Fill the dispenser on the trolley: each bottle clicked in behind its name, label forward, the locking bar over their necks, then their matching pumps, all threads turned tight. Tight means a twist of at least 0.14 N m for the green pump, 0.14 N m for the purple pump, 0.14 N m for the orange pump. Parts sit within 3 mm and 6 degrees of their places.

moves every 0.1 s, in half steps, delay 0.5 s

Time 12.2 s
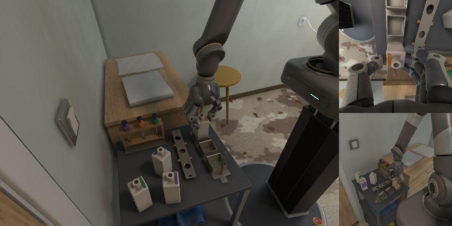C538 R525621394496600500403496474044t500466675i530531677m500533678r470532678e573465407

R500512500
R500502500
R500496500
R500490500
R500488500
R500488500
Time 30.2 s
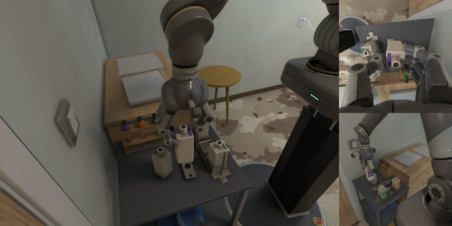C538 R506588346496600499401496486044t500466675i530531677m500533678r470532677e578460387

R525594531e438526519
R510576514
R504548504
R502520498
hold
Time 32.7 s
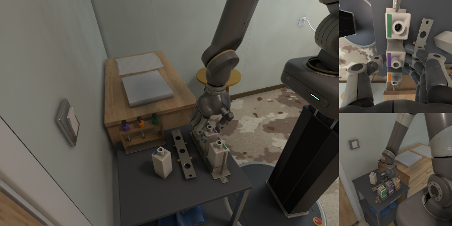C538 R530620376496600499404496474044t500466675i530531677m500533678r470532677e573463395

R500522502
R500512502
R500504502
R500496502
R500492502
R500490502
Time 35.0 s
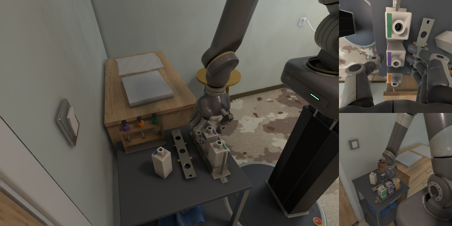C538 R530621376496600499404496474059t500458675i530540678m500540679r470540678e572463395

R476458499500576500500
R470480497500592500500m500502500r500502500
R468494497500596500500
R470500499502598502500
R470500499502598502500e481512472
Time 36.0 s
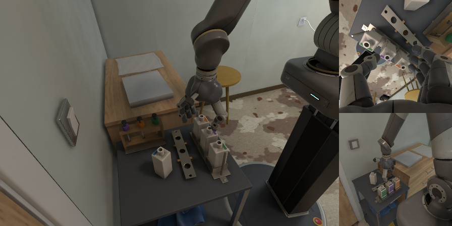C538 R521605375497600504429495570082t500447676i530551678m500552678r470551678e582458387

R468500499502598500500
R470500499502596500500
R470500499502596500500e478520481
R470514501502592500500
R472532501502588500500
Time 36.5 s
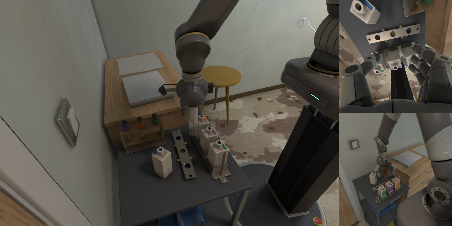C538 R512605375502600507514493599082t500447676i530551678m500552678r470551678e577462379

R478556499500568500500
R486576498500544500500
R492572502500524502500
R498552502500508502500
R502526500
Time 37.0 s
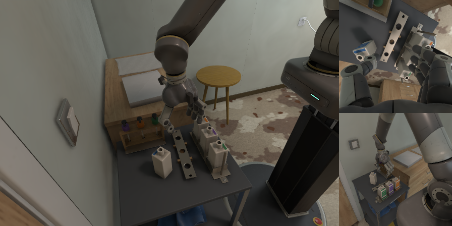C538 R504607374508600504587491549082t500447676i530551678m500552678r470551678e570468372

hold
hold
hold
R500500500
hold
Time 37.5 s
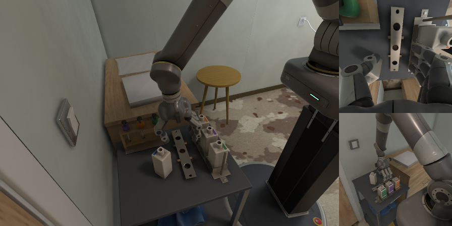C538 R501623374509600502598491520082t500447676i530551678m500552678r470551678e559479367

hold
R500512500t500502500i500498500m500498500r500498500
R502528500t500503500i500499500m500499500r500499500
R502548500500502500500t500506500i500497500m500497500r500497500
R502562500t500502500i500499500m500499500r500499500
R500564502t500499500m500499500
R500558502t500504500i500496500m500496500r500496500e472534507
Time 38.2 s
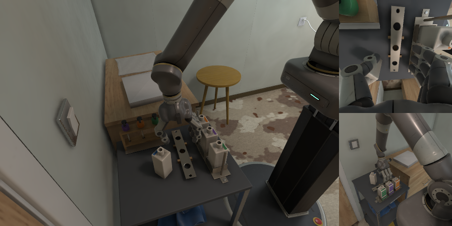C538 R501624374509600502598491520082t500447676i530551678m500552678r470551678e558479367

R500542500t500512500i500488500m500488500r500488500
R500526500i500488500m500488500r500488500
R500514500t500512500i500488500m500488500r500488500
Rt500512500i500488500m500488500r500488500
Rt500512500i500488500m500488500r500488500
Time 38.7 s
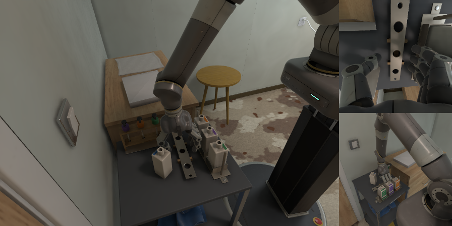C538 R501639374509600502598491520077t500450676i530549678m500550678r470549678e552487366

Rt500502500i500499500m500499500r500499500
Rt500502499i500501499m500501499r500501499
Rr500502499
Rt500505499i500496500m500497500r500496500
Ri500496500r500496500
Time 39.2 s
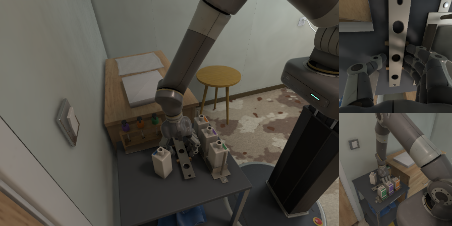C538 R501644374509600502598491520045t500465676i530534678m500533678r470534678e549492367

Rm500497500
R500500500
Rt500505499i500497500m500496499r500497500
hold
R500498500t500506498i500496499m500496499r500496499
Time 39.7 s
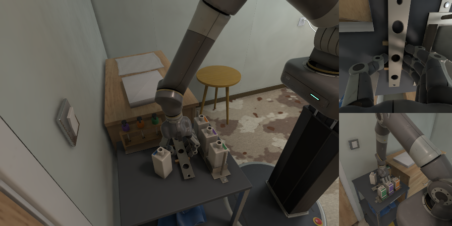C538 R501644374509600502598491520038t500470675i530532678m500531678r470532678e548492367

R500484500t500507498m500495499r500495499
R500462500t500508498i500495499
R500426500t500509498m500494499
R502396500m500495499
R512382500500498500500
R528386501e570426512
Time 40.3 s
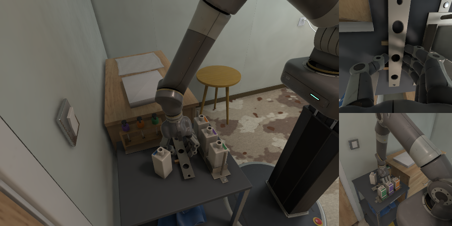C538 R501643374509600502598491520036t500470675i530530678m500530678r470530678e549492367

R560412503500496498500e574430516
R590444506502494498500e574438516
R604476506502492498500
R598496506500492498500
R568508504
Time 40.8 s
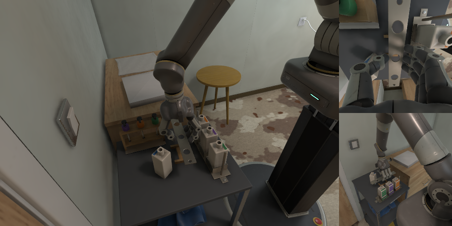C538 R503619374508600501598492520035t500471675i530530678m500529678r470530678e560477367

R534512501
R512510500
hold
hold
hold
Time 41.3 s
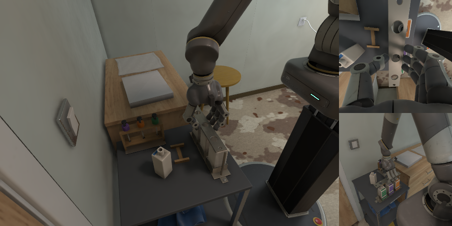C538 R526609375507600502596492526035t500471675i530530678m500530678r470530678e579461372

hold
R500504500502498498500
R500508500502498496500
R500512500
R500514500
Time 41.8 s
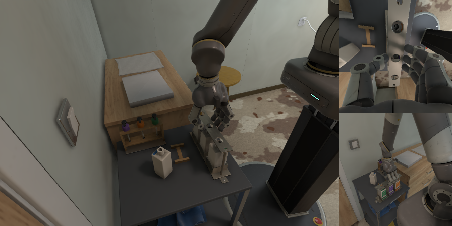C538 R529611375508600502596492526035t500471675i530530678m500529678r470530678e580461372

R500512502502500500500
R500508500
R500504500500500500500
hold
hold
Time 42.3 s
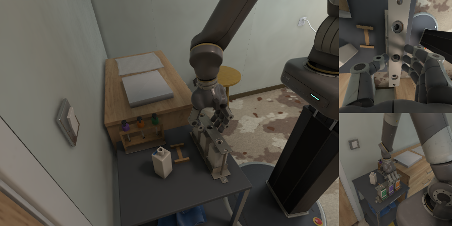C538 R529613375510599503596489527035t500471675i530530678m500529678r470530678e578462371

hold
R500504500
R500508500t500506498i500497499m500496499r500496499
R500510500t500502500i500499500m500499500r500499500
R500508500t500499500i500501500m500501500r500501500
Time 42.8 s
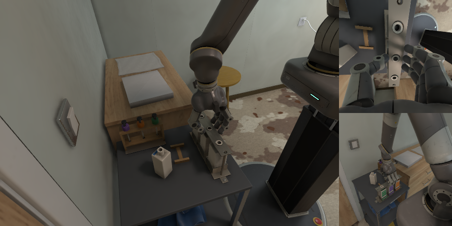C538 R529615376510599503596489527035t500471675i530530678m500529678r470530678e576464370

R500504500t500498500i500502500m500502500r500502500
Rt500496500i500503500m500503500r500503500
Rt500495500i500505500m500505500r500505500
Rt500489501i500506500m500506500r500506500
Rt500489501
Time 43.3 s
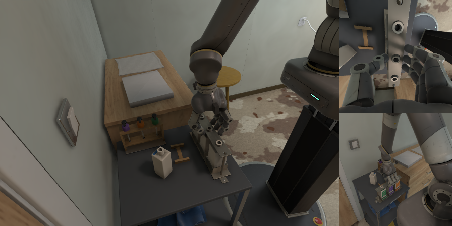C538 R529616375510599503596489527036t500470676i530530678m500530678r470530678e575464369

hold
R500500500t500497500
R500494500t500494500i500507500m500507500r500507500
R500484500t500487500i500515500m500515500r500515500
R500466500t500479500i500522500m500522500r500522500
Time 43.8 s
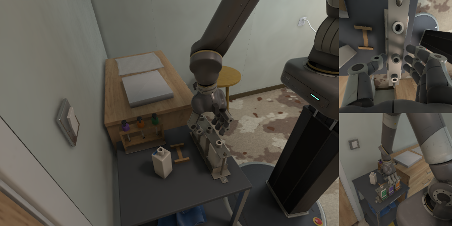C538 R529617375510599503596489527048t500464676i530536678m500536678r470536678e575465369

R500444500t500477500i500522500m500523500r500523500
R500440500
R500454500
R500474500
R498488500
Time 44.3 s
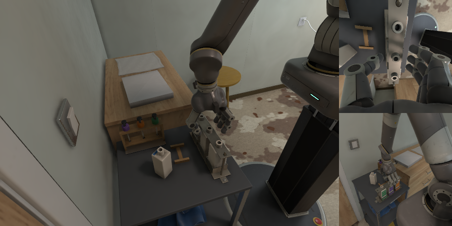C538 R529614375510599503596489527071t500452676i530546678m500546678r470546678e576464370

R500498500i500501500
hold
hold
Rt500499500i500503500m500501500r500503500
Rt500493501i500516499m500507501r500516499
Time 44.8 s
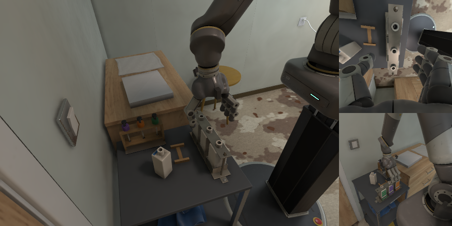C538 R529603375510599503596490527109t500433676i530565678m500565678r470565678e585458372

Rt500484501i500532494m500516501r500532494
Rt500480500i500545486m500520500r500542488
Rt500481499i500540483m500518499r500538484
Ri500526486m500510499r500526486
Rt500494499
Ri500507495r500508494
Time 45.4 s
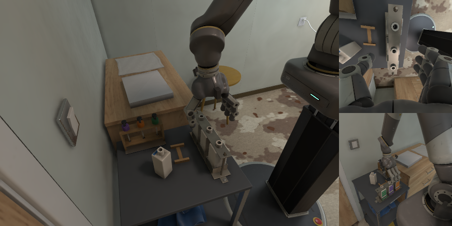C538 R529603375510599503596489527113t500431676i530569678m500567679r470570678e585458372

Ri500505496r500505496
R498500500500494500500t500507500m500492500
R494500502500482500500t500512500m500488500
R488500502500460500500t500511500m500489500
R482500502500434500500t500509499m500490499
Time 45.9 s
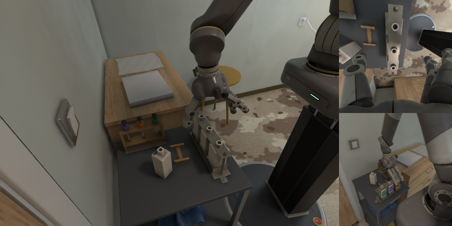C538 R529603375510599503596489527152t500408676i530620661m500591678r470620661e585458372

R476500503498414500500t500507499m500489499
R474500503498404502500t500507500m500489500
R472500505498400502500t500507500m500488500
R472500505500398500500t500507500m500487500
R470500505500398500500t500507500m500488500e491500528
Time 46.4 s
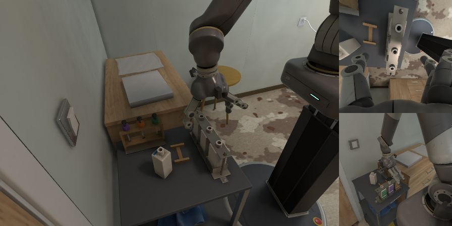C538 R528603376510599505590489542138t500418677i530622660m500579679r470625657e585458373

R472500503498398500500t500508500m500488500
R472500505498400500500t500508499m500488500
R472500505498402500500t500509500m500488500
R472500505498402500500t500510500m500488500
R472500507498402500500t500510500m500495500
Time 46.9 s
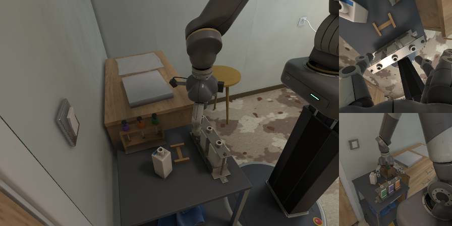C538 R520603377502599510522490597111t500428676i530622660m500562678r470625657e583459376

R472500507498404500500t500510500m500495500
R472500507500406500500t500509500
R472500505500408500500t500511500
R464500507500408498500t500511500
R454500509500406498500t500502499i500502498m500494499r500499501
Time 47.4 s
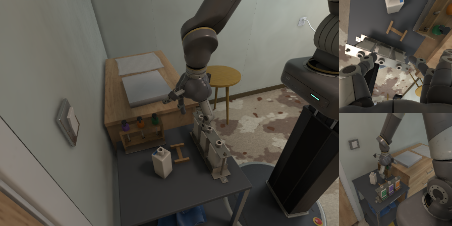C538 R512603378494600507432491573083t500439676i530622660m500544678r470625657e580459385

R436502509498408500500t500504500i500503497m500499500r500500499e457536559
R422502512498412500500i500503497m500496500r500499500e448550569
R404502516500416500500t500503500m500502500r500501499e440564569
R386502517500422500500t500503500i500505496m500502500r500503497e431578554
R378502517500432500500r500503497
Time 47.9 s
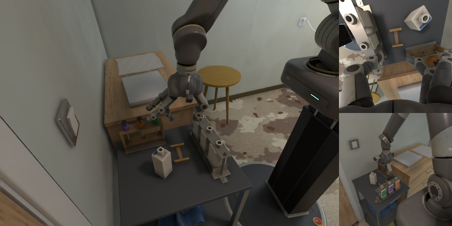C538 R504603379492600500401492491064t500453676i530622660m500540678r470625657e575462397

R378504517500440502500r500505496
R386502517500448502500i500501499
R398502514500454502500r500505496
R412502512502460502500
R436502507502472502500
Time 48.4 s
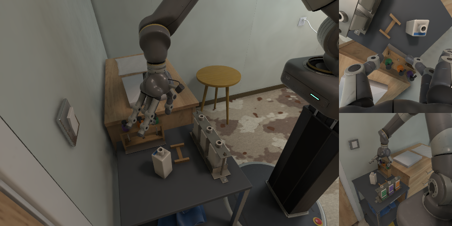C538 R481603383496600494440493420058t500457676i530621660m500538678r470621660e560477413

R462500505500482504500
R484498502
hold
hold
hold
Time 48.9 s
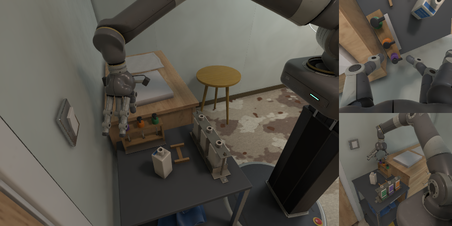C538 R451604387500600493484493401058t500458676i530625657m500539678r470624657e542501412

hold
R500512500500496500500
R500528500502494500500
R500544498502496500500
R498550498500498500500t500504500m500496500
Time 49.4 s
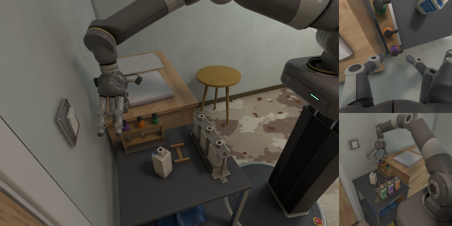C538 R446604388499600493493493401058t500458676i530625657m500539678r470625657e540506411

R500546500t500512500m500488500
R500532502t500512500
R500514502t500512500m500488500
Rt500512500m500488500
R500498500t500502500m500498500r500499500
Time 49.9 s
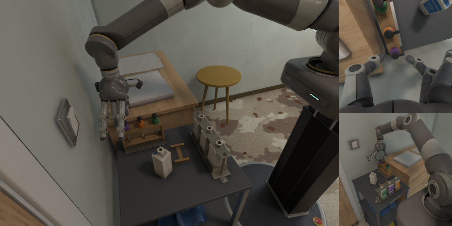C538 R446609388500600494495494400058t500458676i530625657m500539678r470625657e538509410

Rt500505498i500497503m500494498r500497503
Rt500507497i500493506m500490496r500493506
Ri500493506m500489496r500493506
Rt500507498i500492506m500489497r500492506
Ri500492506r500492506
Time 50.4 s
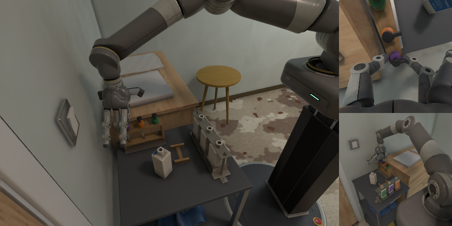C538 R446617388500600493496493400029t500472676i530625657m500524678r470625657e537513410

Ri500492506m500490497r500492506
Ri500492505r500492505
R500498500i500492505r500492505
R500486500i500492505r500492505
R500466500i500492505r500492505
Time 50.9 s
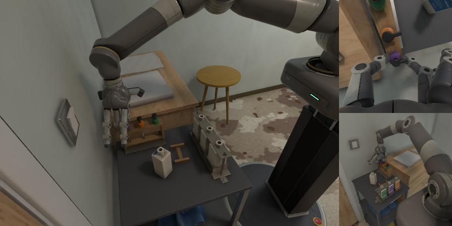C538 R446617388500600493496493400025t500474675i530618663m500522677r470617663e537513410

R502436500
R502410500
R502392500
R508390500500498498500
R534402495500492498500
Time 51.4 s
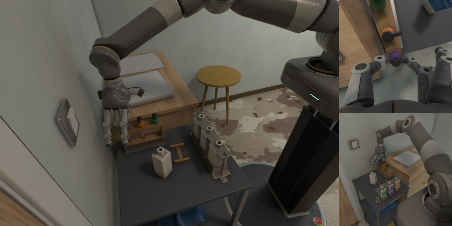C538 R446616387500600493496493400025t500474675i530606671m500522677r470605671e537512410

R564418491500486500500
R590438488500480500500
R606458486500476498500
R614476483500474496500e577424522
R616486483500474498500e576432520
